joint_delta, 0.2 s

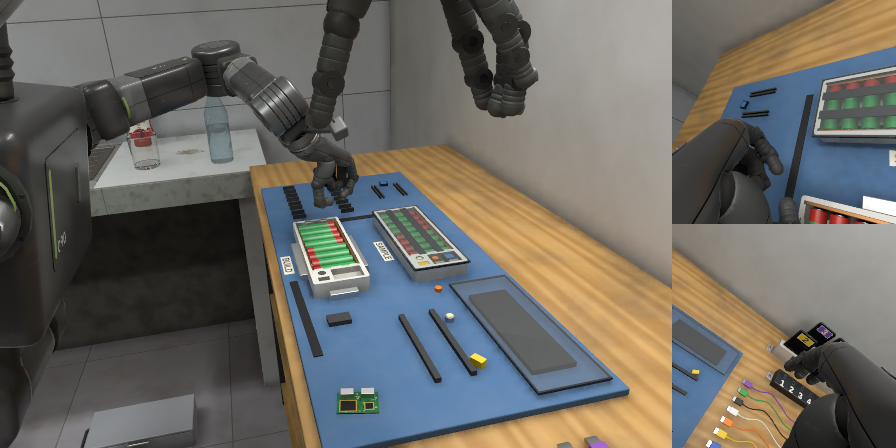R joints 150 66 -92 102 -83 97 -144, 445 -339 338, 0 0 -100, 100 0 0, 96, tips 15 -12 123, 21 106 124, 4 106 125, -13 107 122, -28 104 102. L joints 111 41 -99 119 62 -101 114, 496 185 56, 0 0 -100, -79 -62 0, 13, tips 17 -26 106, 18 -65 106, 6 -44 74, -10 -41 65, -22 -39 59. Torso joints 168. Base. Camera 330 -665 407, 17 90 -41, 98 -21 -5

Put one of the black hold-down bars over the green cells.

R501500500499500501500500t500500500 L504473493454528467562499t501498501i500500501m500500501r500500501l500500501 B500500500
